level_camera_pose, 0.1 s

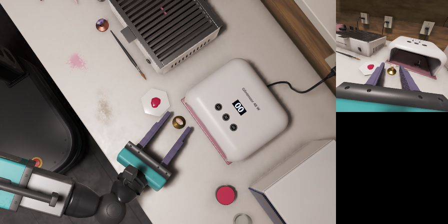R 24 909 74, 57 34 75, 80 0 -61, 54. Camera 938, 0 99 12, 100 0 0
R506727268557534575580500439054

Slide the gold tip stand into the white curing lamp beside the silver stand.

R507730269557534575579500439054
